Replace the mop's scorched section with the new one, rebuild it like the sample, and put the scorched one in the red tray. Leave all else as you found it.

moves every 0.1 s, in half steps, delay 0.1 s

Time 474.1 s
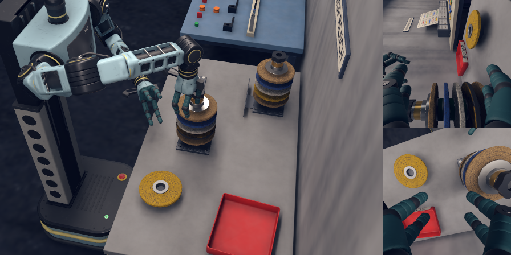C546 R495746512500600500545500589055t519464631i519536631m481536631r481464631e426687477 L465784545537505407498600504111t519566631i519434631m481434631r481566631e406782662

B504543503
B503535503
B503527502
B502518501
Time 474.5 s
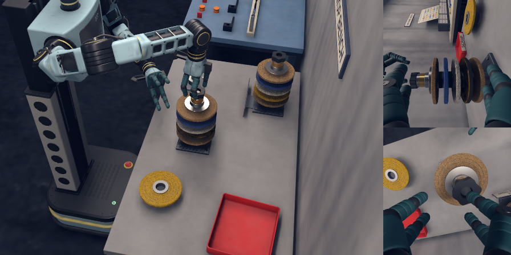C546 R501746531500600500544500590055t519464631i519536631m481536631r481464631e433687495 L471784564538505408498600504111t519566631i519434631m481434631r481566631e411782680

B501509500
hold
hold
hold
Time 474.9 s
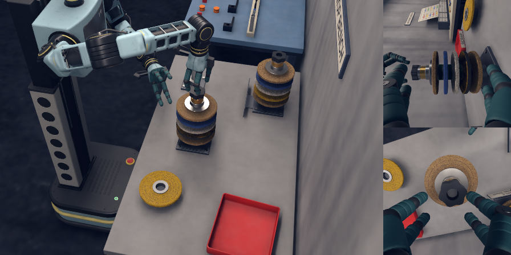C546 R503746536500600500544500590055t519464631i519536631m481536631r481464631e434687500 L473784569538505408498600504111t519566631i519434631m481434631r481566631e412782685

hold
hold
R499516510t500501500i500498500m500498500r500502500
R500532516t500507500i500490499m500490499r500510499
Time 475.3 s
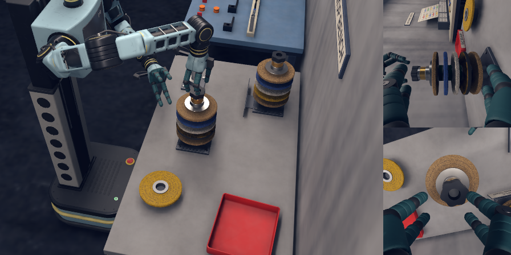C546 R503746535500600500544500590055t519464631i519536631m481536631r481464631e434687500 L473784568538505408498600505111t519566631i519434631m481434631r481566631e413782685

R499540518500502500500t500504500i500494500m500494500r500506500
R500534516500506500500t500500501i500501500m500501500r500499500
R499524510500510500500t500497500i500504500m500504500r500496500
R498516506500512500500
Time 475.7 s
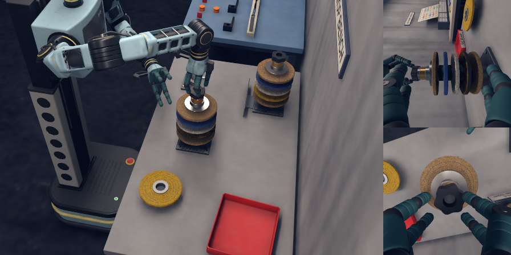C546 R503752538500600500545500589046t519468631i519530631m481530631r481470631e436689501 L473784568538505408498600505111t519566631i519434631m481434631r481566631e413782685

R498512501500512500500
R498510499500514500500
R498508499500514500500
R498508499501514498500
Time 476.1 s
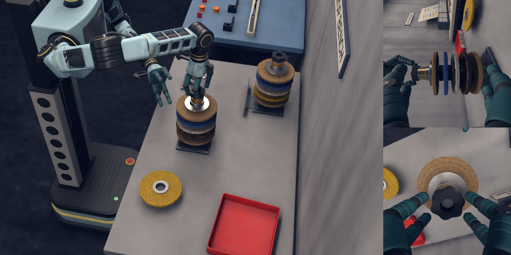C546 R503755539500600500552500585052t519466631i519534631m481534631r481466631e437689501 L473784568538505408498600505111t519566631i519434631m481434631r481566631e413782685

R498508499501514498500
R498508499500514500500
R498508499500514500500
R498508501500512500500
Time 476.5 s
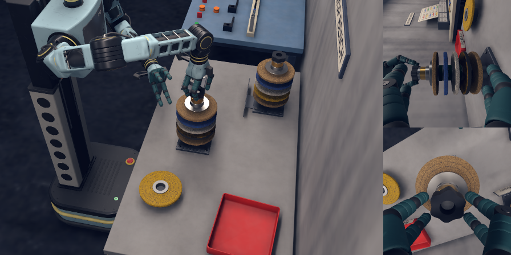C546 R503756538500600500560500580052t519466631i519534631m481534631r481466631e437689501 L473784568538505408498600505111t519566631i519434631m481434631r481566631e413782685

R498506501500508500500
hold
hold
hold
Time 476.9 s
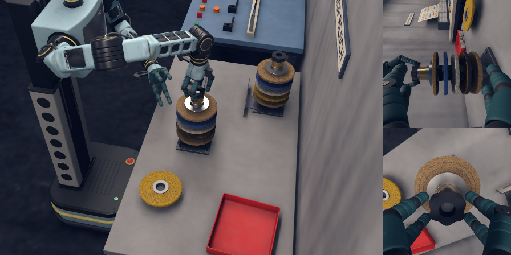C546 R503758539500600500564500577052t519466631i519534631m481534631r481466631e437690501 L473784568538505408498600505111t519566631i519434631m481434631r481566631e413782685

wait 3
R498498501
hold
hold
Rt500512500i500489500m500489500r500511500
Rt500508499i500489499m500489499r500511499
Rt500503500i500496500m500496500r500504500
Rt500503500i500497500m500497500r500503500
Rt500515496i500478494m500479494r500521494
R498500499500494500500t500527490i500462484m500463484r500537484
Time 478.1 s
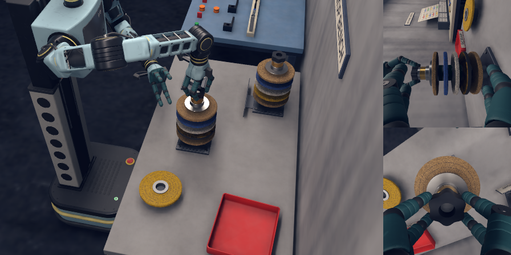C546 R503757539500600500564500577042t519471631i519529631m481529631r481471631e437690502 L473784568538505408498600505111t519566631i519434631m481434631r481566631e413782685

R498500499500454500500t500532486i500456476m500456476r500544476
R498498501500410500500t500530487
R498498501500376500500i500456476m500458477r500542477
R498498501500366500500i500457476
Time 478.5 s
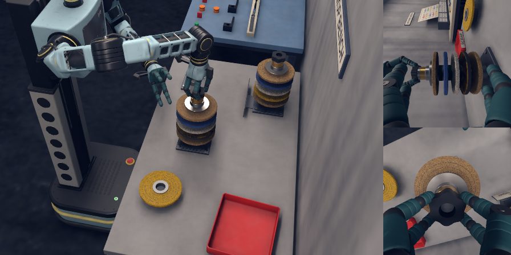C546 R503758539500600500545500589036t520474630i519527631m481525630r481475631e437691501 L473784568538505408498600505111t519566631i519434631m481434631r481566631e413782685

R498498501500364500500t498528488
R498498499500364500500
R498498499500364500500e505514495
R498498499498364499500
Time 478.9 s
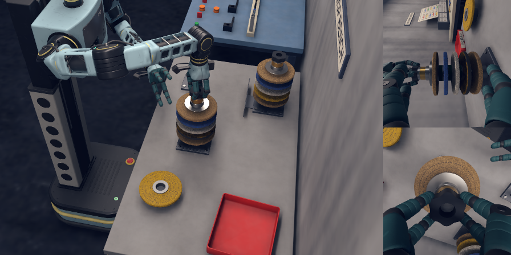C546 R503758539500600500465500594036t519474630i519526631m481525631r481475631e438695498 L473784568538505408498600505111t519566631i519434631m481434631r481566631e413782685

R498498499498364499500
R498498499500364500500
R498498499500364500500
R498498499500364500500
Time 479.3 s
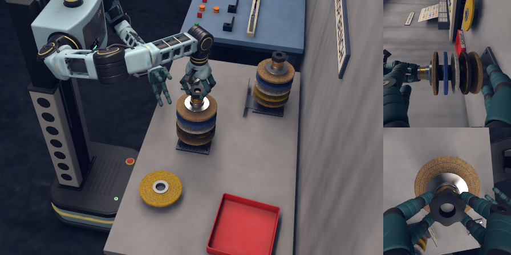C546 R503757539500600500407500537036t519474630i519527631m481526631r481475630e439697497 L473784568538505408498600505111t519566631i519434631m481434631r481566631e413781685

R498498499498364499500
R498498499500364500500e502510499
R498498499501364498500
R499498498501364498500
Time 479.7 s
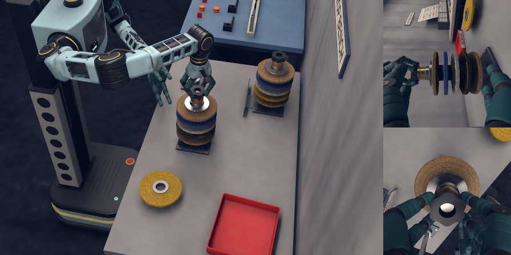C546 R503757539500600500410500456036t519474630i519526631m481526631r481475630e439701496 L473784568538505408498600505111t519566631i519434631m481434631r481566631e413781685

R498498499501364498500
R500498500500364500500
R500498500500364500500
R500498500500364500500
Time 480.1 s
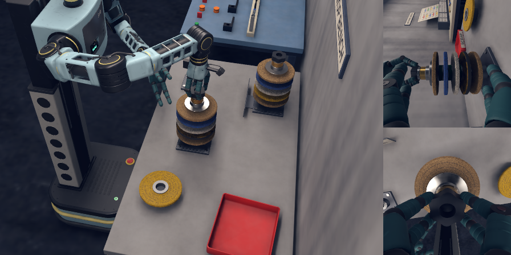C546 R503757539500600500472500404036t519474630i519526631m481526631r481475631e440703495 L473784568538505408498600505111t519566631i519434631m481434631r481566631e413782685

R500498500501364498500e501506498
R500498500500366500500
R500498500500366500500
R500498500500364500500
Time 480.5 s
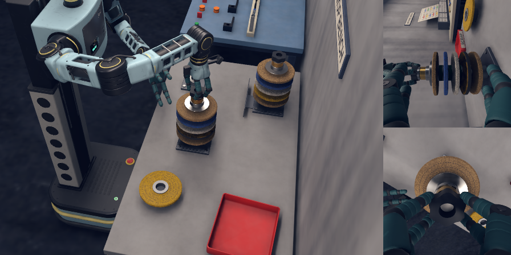C546 R503757539500600500552500415036t519474630i519526631m481525631r481475631e440705495 L473784568538505408498600505111t519566631i519434631m481434631r481566631e413782685

R500498500502364501500
R500498500502372501500
R500498500500410500500
R499498502500454500500
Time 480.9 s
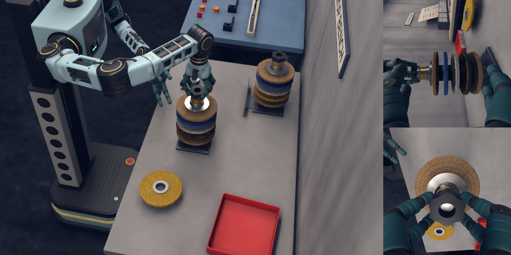C546 R503757539500600500598500480036t519474630i519526631m481525631r481475631e441707495 L473784568538505408498600505111t519566631i519434631m481434631r481566631e413782685

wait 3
Rt499522493i501466485m501467485r501533485
Rt500508498i500487497m500488497r500512497
Rt500499500i500501500m500501500r500499500
Rt500497500i500503500m500503500r500497500
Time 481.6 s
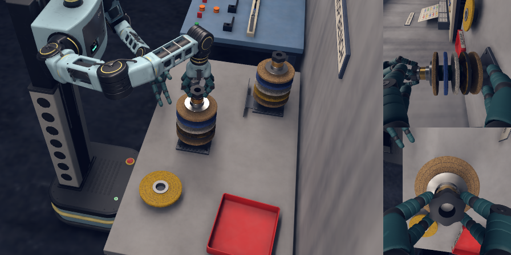C546 R503757539500600500600500501038t519473630i519527631m481526631r481473631e441708495 L473784568538505408498600505111t519566631i519434631m481434631r481566631e413782685

Rt500496500i500505500m500505500r500496500
R498498501500508500500t499494500i500506500m500507500r500494500
R498498501500546500500t499494500i500506500m500507500r500494500e498492501
R498500499500588500500t499497501i500503500m500504500r500495500
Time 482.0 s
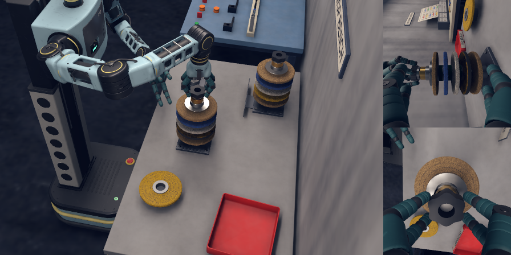C546 R503757539500600500600500497048t519468630i519532631m481531631r481468631e441707495 L473784568538505408498600505111t519566631i519434631m481434631r481566631e413782685

R496500499500618500500r500498500
R498498499501630498500
R498498501501632498500
R498498501500632500500e497486503
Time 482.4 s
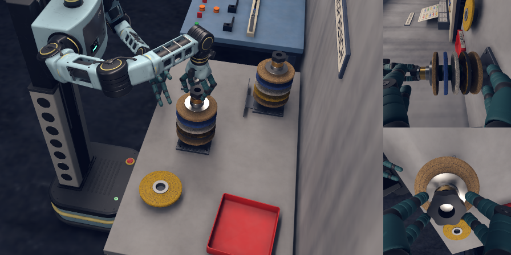C546 R503757539500600500575500434052t518466631i519534631m481534631r481465631e440706495 L473784568538505408498600505111t519566631i519434631m481434631r481566631e412782685

R498498501500632500500
R498498499500632500500
R498500499500632500500
R496500499500632500500
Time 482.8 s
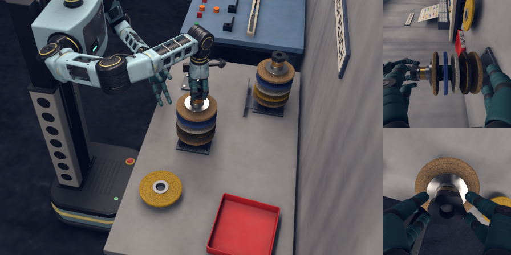C546 R503757539500600501504501400052t518466631i519534631m481534631r481465631e440704495 L473784568538505408498600505111t519566631i519434631m481434631r481566631e412782685

R498498499498632499500e498484506
R498498501498632499500
R498498501500632500500
R498498501500632500500
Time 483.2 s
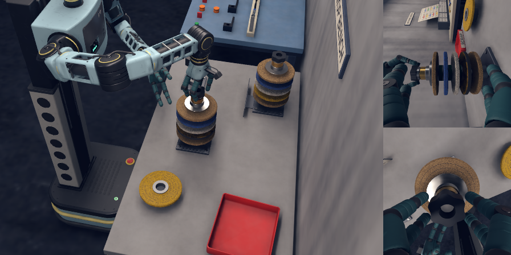C546 R503757539500600500430500429052t518466631i519534631m481534631r481465631e440701496 L473784568538505408498600505111t519566631i519434631m481434631r481566631e413782685

R498498501500632500500
R498500501500632500500e498484508
R498498499500630500500
R498498499500630500500
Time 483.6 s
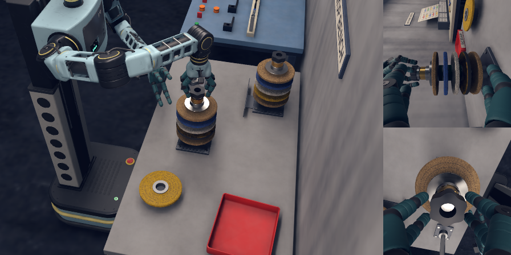C546 R503757539500600500400500502052t518466631i519534631m481534631r481465631e439699496 L473784568538505408498600505111t519566631i519434631m481434631r481566631e413782685

R498498499500632500500
R498500501500632500500
R498500499500632500500e497480512
R498498499500632500500
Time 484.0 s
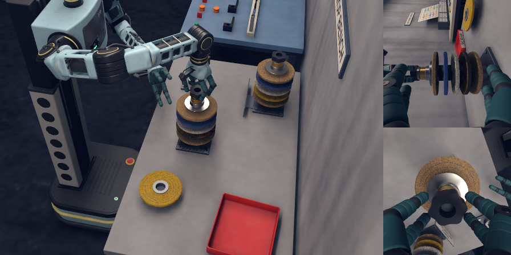C546 R503757539500600500432500573052t518466631i519534631m481534631r481465631e439697497 L473784568538505408498600505111t519566631i519434631m481434631r481566631e413782685

R498498501500632500500
R496498501500632500500
R498498499500632500500
R498498499500624500500
